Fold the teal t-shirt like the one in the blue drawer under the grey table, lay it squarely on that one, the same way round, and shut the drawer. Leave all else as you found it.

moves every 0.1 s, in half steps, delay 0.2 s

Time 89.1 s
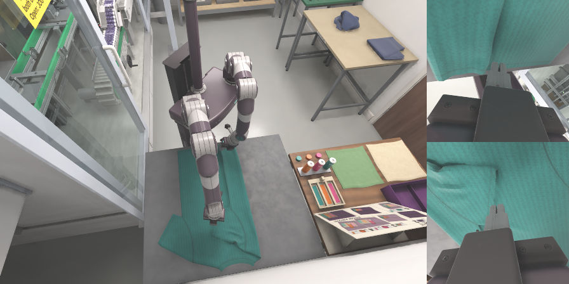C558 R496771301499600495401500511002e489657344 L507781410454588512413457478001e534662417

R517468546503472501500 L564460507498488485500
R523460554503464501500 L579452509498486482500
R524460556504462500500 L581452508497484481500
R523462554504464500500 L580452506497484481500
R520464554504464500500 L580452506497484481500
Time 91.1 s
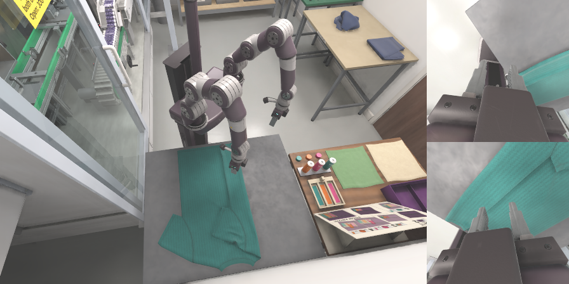C558 R527751365499600500461500408040e510628382 L587741433492600497452493413039e566623458

R535490575502464499500 L578464538505470492500
R535488575502462499500 L578464538506468491500
R534490568502466499500 L573468537505470492500
R521494544502480499500 L546480523503482493500
R508496516502492499500 L517492508502494496500
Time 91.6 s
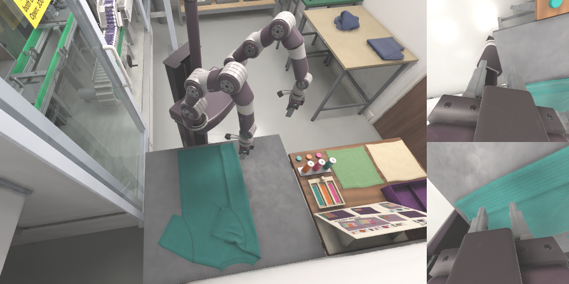C558 R538748386500600500496500400040e515626395 L610732443499600499480499402039e570622466

L500496500
hold
R497500499
hold
L498498501
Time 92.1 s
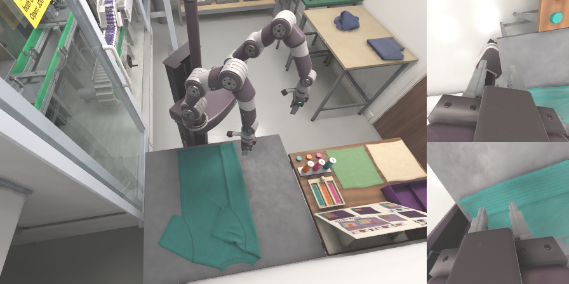C558 R538748386500600501497501400040e515626396 L610732443500600500481500402039e570622467

L497498499
hold
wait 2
B500500498
B500500494
B500500488
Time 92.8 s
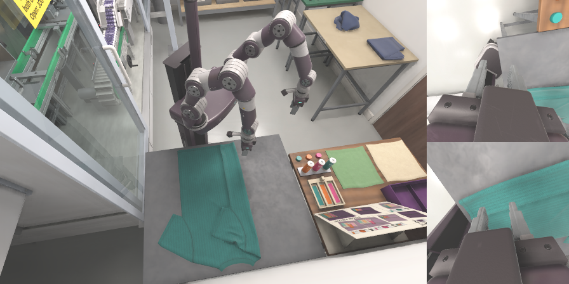C558 R538748386500600501497501400040e515626396 L610731443500600500480500402039e570622466

L497498499 B500501481
B500501474
B500501467
B500501462
B500501456
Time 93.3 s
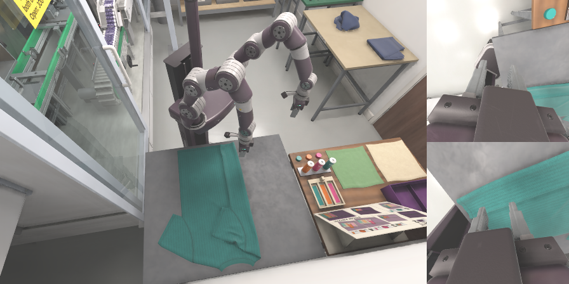C558 R533748383500600501491501400040e510626395 L609732435500600500474500403039e571622460

B500501450
B500501445
B500502439
B500502434
B500502430
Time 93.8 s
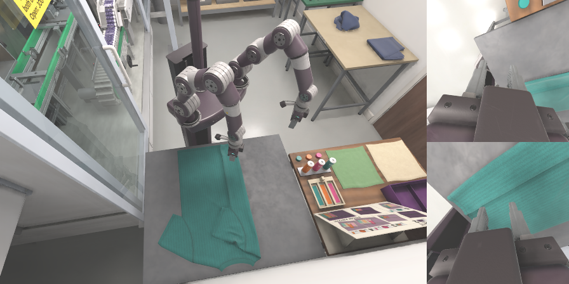C558 R519748377500600501473501404040e498626392 L602731414500600500457500410039e569622445

B500502427
B501502423
B501502421
B500502418
B500502416
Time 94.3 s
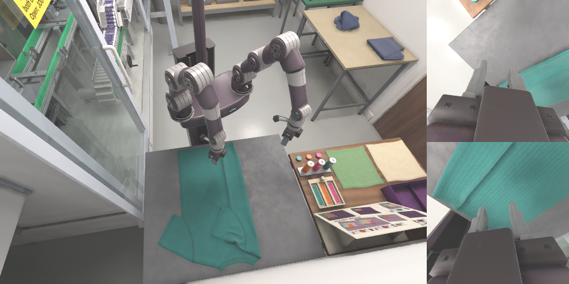C558 R496748373500600501448501415040e479626393 L586731386500600500434500425039e563622424

B500502416
B500502415
B500502415
B500502415
B500502416
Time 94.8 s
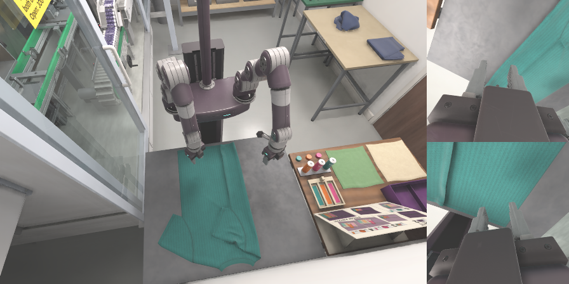C558 R468748376501600500424501436040e459626401 L559731360500600500414500449039e548622403

B501502418
B501502419
B500502421
B500502424
B500502429
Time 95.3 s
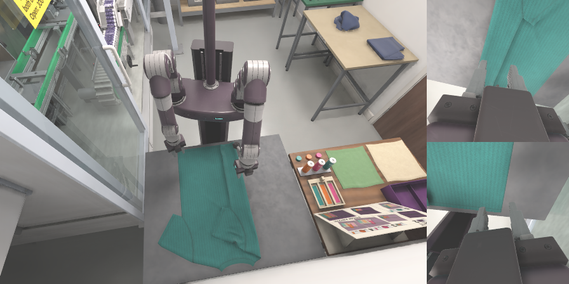C558 R444748387501600500407501462040e443626413 L525732344500600500402500478039e528622389

B500502431
B500502436
B500501441
B500501447
B500501452
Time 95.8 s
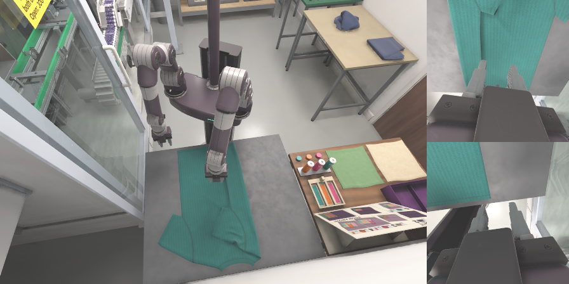C558 R427748402501600500401501487040e433626427 L494731339500600500400500504039e510622382

B500501457
B500501463
B500501470
B500501477
B500501483
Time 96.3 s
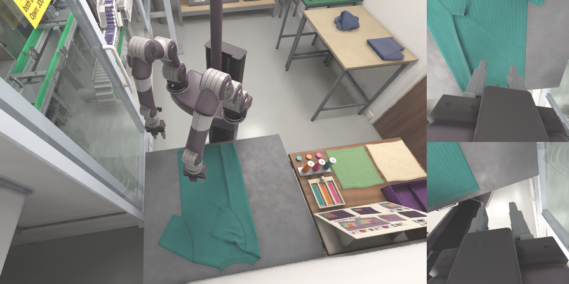C558 R419748413501600500400501504040e429626436 L475731341500600500402500520039e498622380

B500500489
hold
hold
hold
R503502501 L499502498
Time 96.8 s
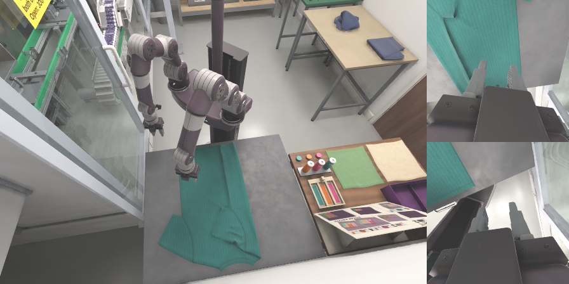C558 R417748416501600500400501508040e428626438 L469731341500600500403500525039e495622380

R513514499500498500500 L486522478494502502500
R525530494500494500500 L473542458490504504500
R530538491500492500500 L466554446489506505500
R530538491498494501500 L465556444486506504500
R531536492498494501500 L464554447486504504500
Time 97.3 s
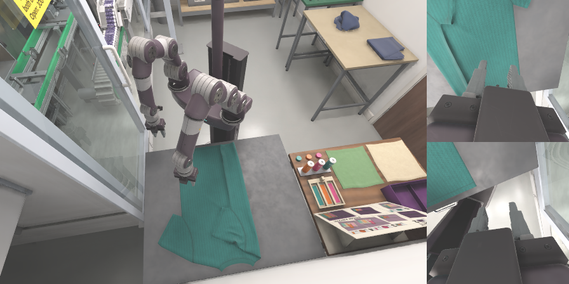C558 R421754415501600500400501505040e429630433 L465739333498600495404499527039e491629374

R532536494500492500500 L465552449487504506500
R530536495500492500500 L465552449485506507500
R529536493499494498500 L466552446484506505500
R530538491497494499500 L463554445484506505500
R528538492498492501500 L463552445486506504500
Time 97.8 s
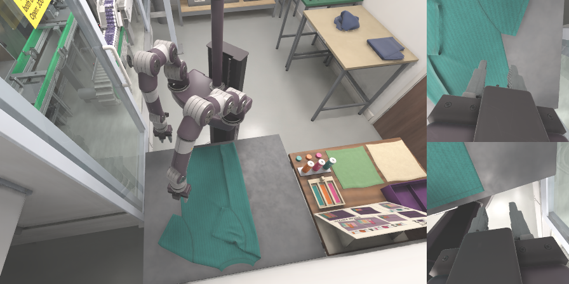C558 R428763413500600501400500499040e433639425 L456753320494599485405499531039e484643364

R530536491500492500500e519534462 L463552445487506506500
R531534492500494500500e521534466 L464552447485504507500
R530536491500494500500e521536470 L466554446484504505500
R530536491497494499500 L466552446484506505500
R530536491497494499500 L463550445484506505500
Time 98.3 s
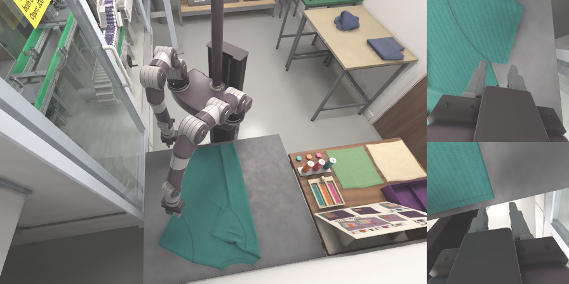C558 R436774410500600501400500492040e439649415 L446768305489596474407499535039e478662358

R528536492500492500500 L464550447484506505500
R529536493500492500500 L464552447487506506500
R527534495500494500500 L468550449487504506500
R517520496 L480528468490502504500
L492508491494502502500
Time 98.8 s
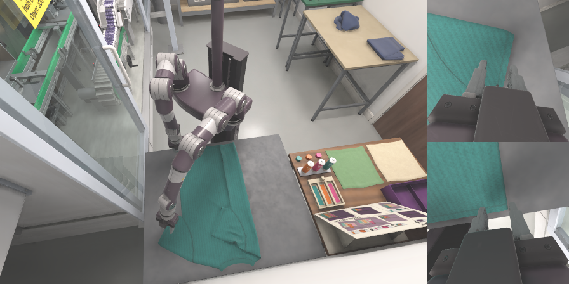C558 R444785407500600500401500486040e446659411 L436782290484592465409500540039e476687355

R499498503497498499500 L498496501
hold
hold
hold
hold
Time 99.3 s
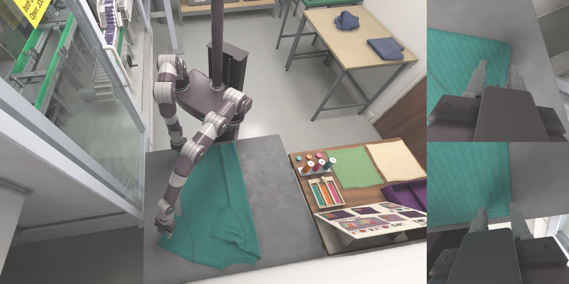C558 R445786406500600500401500484040e447660410 L435785287483591461409500541039e476690355

L499498503
R498500504
hold
hold
R498498501 L499496503
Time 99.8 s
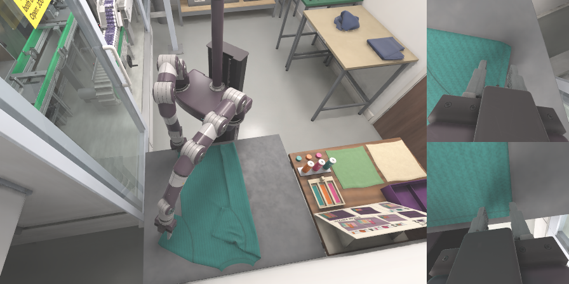C558 R445787406500600500401500484040e446660410 L435785287483591461409500541039e476691355

hold
R501504502 L502502503
R501514502500502500500 L505512504
R501520502 L508520502
R501522502 L508524502
R499518503 L506518501
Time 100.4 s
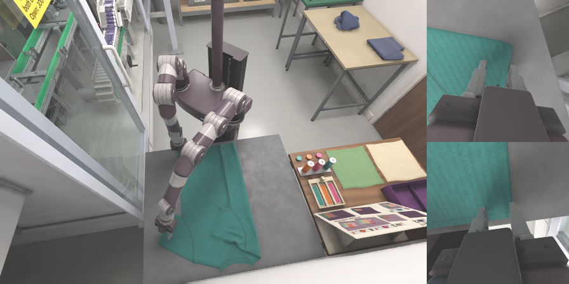C558 R445789406500600500401500485040e446663409 L435788287483591461409500541039e477693355

L504506502
hold
hold
hold
R501498502
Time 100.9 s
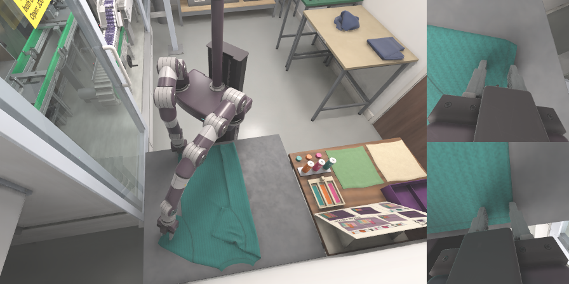C558 R445792406500600500401500485040e446665409 L436790287483591461409500541039e477696355

hold
R501500502 L499500503
R499502503 L498502501
R499504503 L500502500
R499504503 L500502500
R501504502
R501504502 L498500501
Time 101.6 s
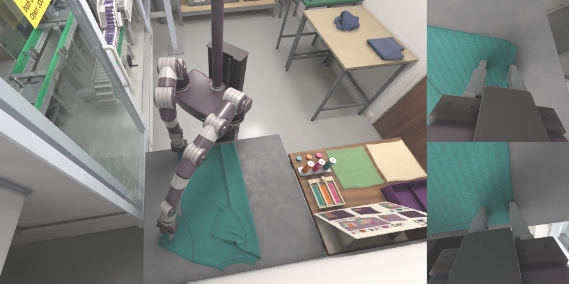C558 R445793406500600500401500485040e446666409 L436791287483591462409500541039e478698355

R499504503 L499502503
L501504502
L500502500
L500504500
R499502503 L498504501
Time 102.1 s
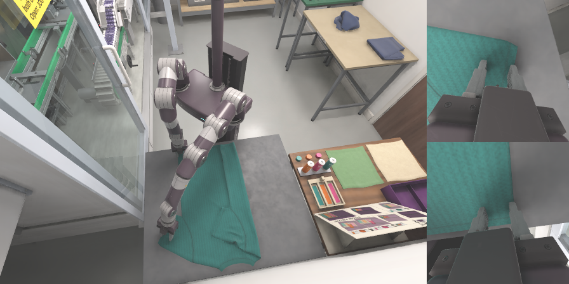C558 R445793406500600500401500485040e446666408 L436792286483591461409500541039e478700356

hold
hold
R501502502501500502490 L502504503500500500490
R507502503500500500490 L507504500500500500490
R510504505500500500490 L511504498500500500490
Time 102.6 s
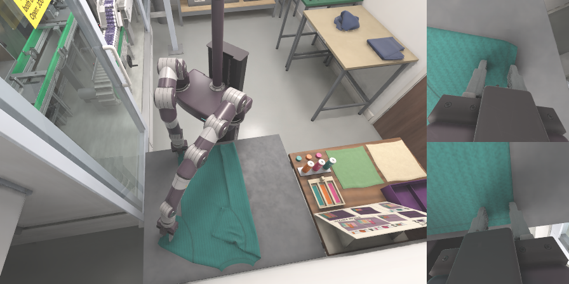C558 R445793406500600500401500485040e446666408 L435793286483591461409500541039e478702356

R508504505 L510504501502500499497
hold
R502502503
hold
hold
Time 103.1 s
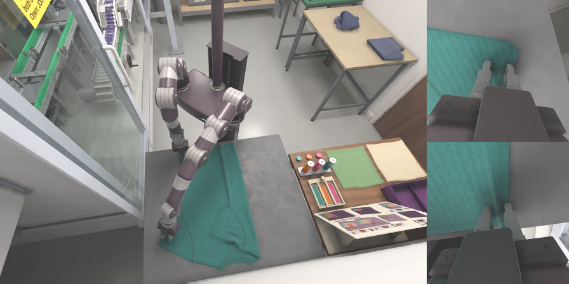C558 R446793407500600500401500485025e448666409 L437793285482591462409500541026e479702355

R501502502500500500503
hold
R501502502500500500497
hold
hold
R499502503500500500490 L504504502500500500490
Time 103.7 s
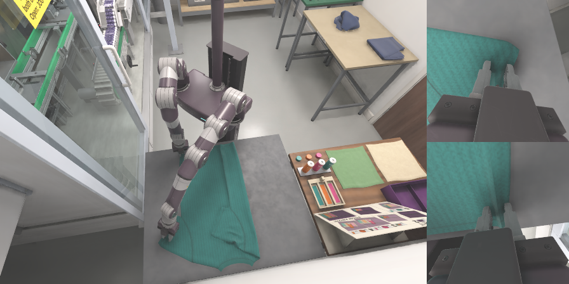C558 R447793407500600500401500485025e448666409 L437793285482591462409500541026e479702355

R505504504 L508504502500500500490
R510504505500500500497 L513504499500500500490
R510502505 L512504500
L508506502501500497497
hold
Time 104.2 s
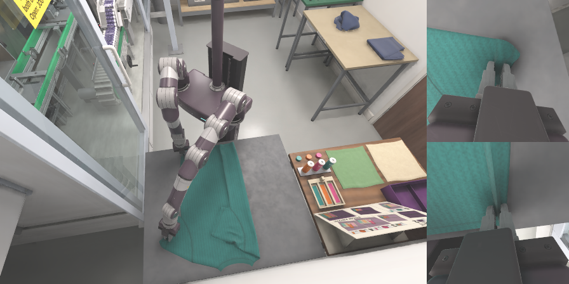C558 R448793407500600500401500485012e449666409 L438793284482590461409499541012e480701355

hold
R501504502
R501504502501500502503
hold
R501504502500500500497 L503506505500500500503
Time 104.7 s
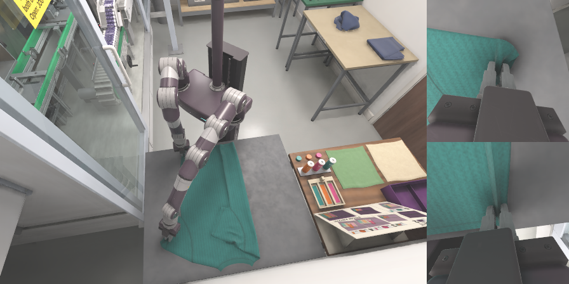C558 R448793407500600500401500485015e449666409 L438793284483591461409500541012e480702355

hold
hold
L502506503502500499497
R502502503500500500494 L505506504502500499493
R505504504500500500494 L508506502500500500494
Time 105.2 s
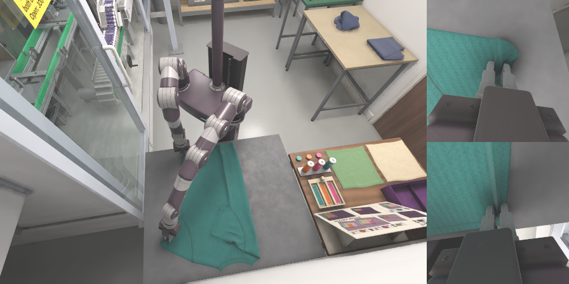C558 R448793407500600500401500485012e449666409 L438793284482590461409500542012e480702355

R507504503 L510506501
hold
hold
hold
hold
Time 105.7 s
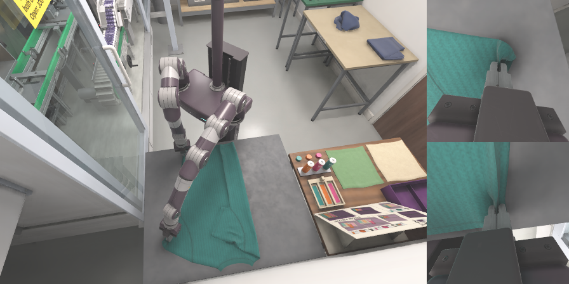C558 R449793407500600500401500485005e450666409 L439793284482590461409500542004e480701354

hold
R503496505502500499500 L513488506503494498500
R506490506 L521468508505490497500
R507488503501500497500 L522454505505488497500
R508484505502500496500 L523450507506488498500
R508484505502500496500 L525454510504488500500
R509486504502500496500 L529456508504488500500
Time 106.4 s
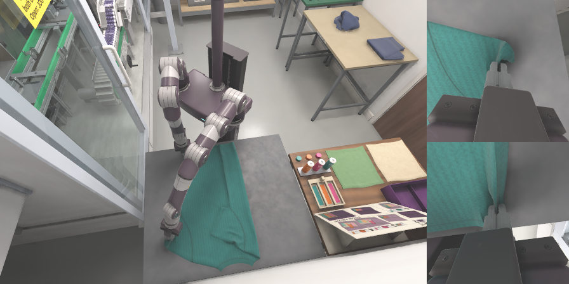C558 R451791407502600501401502485005e450664409 L444785284486592463406499534004e480689352

R509488504502500496500 L529458505504488500500
R508486505502500496500 L530458507504488500500
R509486506 L531460508504488500500
R510488505500500496500 L534460509506488498500
R512488504500500496500 L537462510506488498500
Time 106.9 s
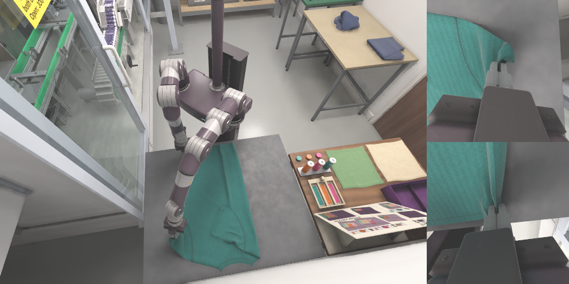C558 R453787407505600503401505485005e451660406 L451774286490593465403498524004e483675352

R510488505502500496500 L538466507504488500500
R510490505502500496500 L538468507504488500500
R510490505502500496500 L540470508504488500500
R513490506502500496500 L541472509504488500500
R513492506 L542472511504488500500
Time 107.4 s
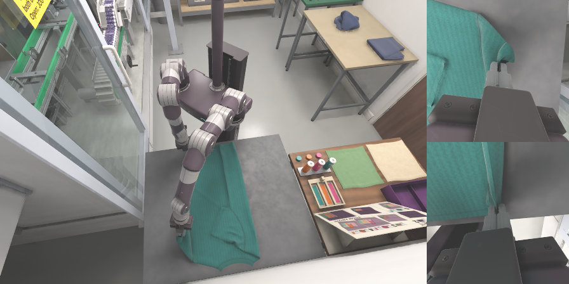C558 R456784408509600505402509485005e452657405 L461766287493595469401497513004e488664352

R513492506501500497500 L544476510504488500500
R513494509501500494500 L544478510504488500500
R511494507501500494500 L546482509504488500500
R513494506502500496500 L547486511506488501500
R515496505502500496500 L547488511506488501500
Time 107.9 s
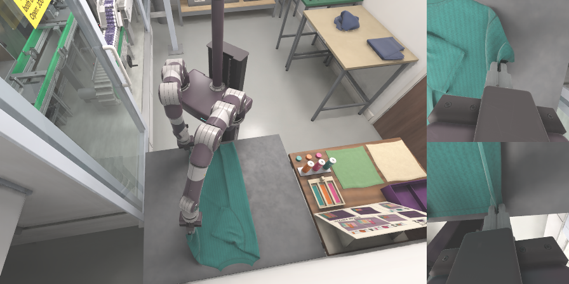C558 R460782408512599506402513486005e454656405 L473760289496596472400497501004e494656352

R516496506 L546488509503488501500
R514498508501502497500 L547494511503488501500
R513498506 L549498509504488502500
R513500506502500499500 L549500509506488501500
R513500506 L547502511504488500500
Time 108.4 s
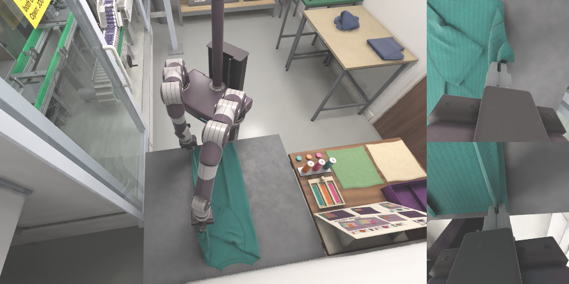C558 R464781409514599508402515486005e456655405 L486759291498597475401495490004e502652351

R513502506 L547506511503488501500
R515502505 L547510511504488502500
R514504508502500499500 L547512511504488502500
R513504506 L544514510504488502500
R512504504 L544518510503488501500
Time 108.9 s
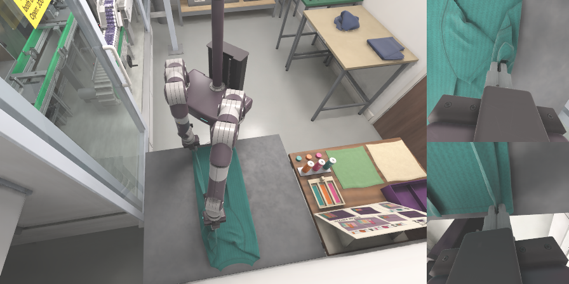C558 R468782410514599509402516487005e460656405 L499761293498598479403494479004e509651350

R513506506500500500500 L541520509503488501500
R511508507 L541522509504488502500
R510508505502500499500 L540524508504488502500
R512508504 L539528509504486502500
R510508505 L537530510503488501500
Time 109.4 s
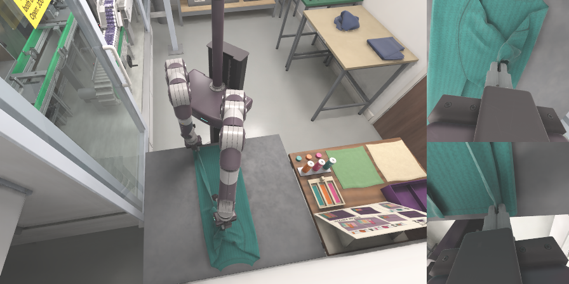C558 R471784410515598510402516487005e463658405 L512768295499598482406493466004e515655347

R510508505501500502500 L534530509503488501500
R509508506 L533532507502488503500
R509510506 L531532508502488503500
R509512506 L531534508504488502500
R508512505502500499500 L528534506501488502500
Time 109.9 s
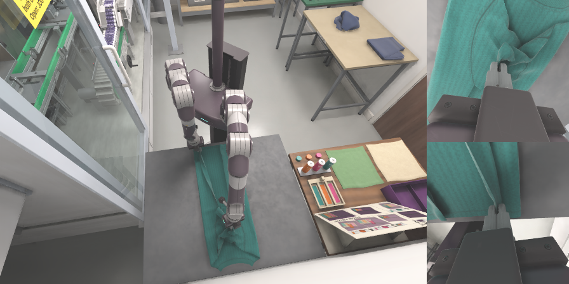C558 R474787411514598511402515487005e467661405 L520777296498599485410492457004e521662345

R508510505 L525538506502488503500
R507510503 L523540507502486503500
R505510504500500500500 L523536507501488502500
R503506505 L513520506501492502500
L504504502
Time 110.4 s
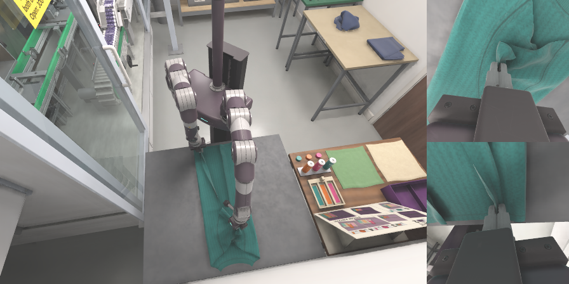C558 R476790411514598512402516487005e469664404 L527788298497599488416491446004e527672343

R500500504500500500500
hold
hold
hold
hold
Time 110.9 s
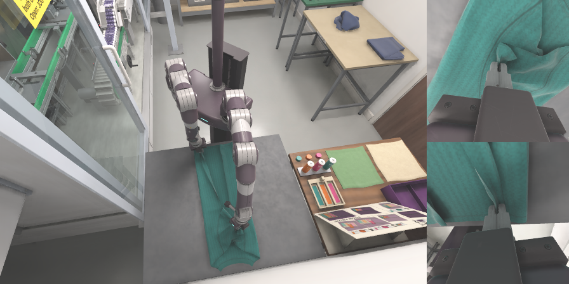C558 R476790411514598513402516487005e469664404 L527789297497599488417491445004e527673342

R499500506
hold
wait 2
R504496507502500499525 L505498504501500497526
R510494508 L510498508502500496500
R513494506502500499500 L510498508502500496500
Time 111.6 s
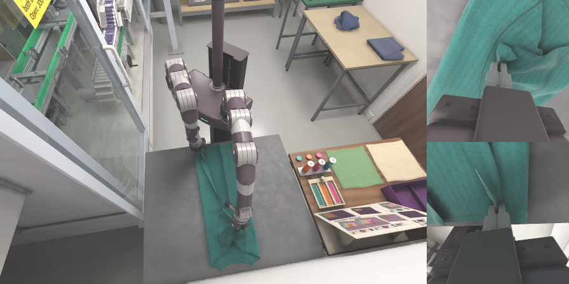C558 R477790411514598513402516487017e469664404 L528789298498599488417491445024e527673342

R510494505503500498500 L508498509501500494500
R506496506 L504498507
hold
hold
hold
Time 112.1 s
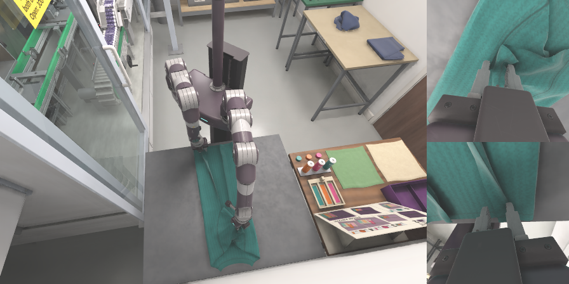C558 R479789412515598515402517487030e470664405 L530789299501599489417495445030e527672343

R502500503 L502498503
R508498505501500497500 L507498507502500499500
R516498506501502494500 L513498513
R519498507501502494500 L516498514502500496500
R520498506501500494500 L517498513
R520498506503500493500 L517498513502500496500
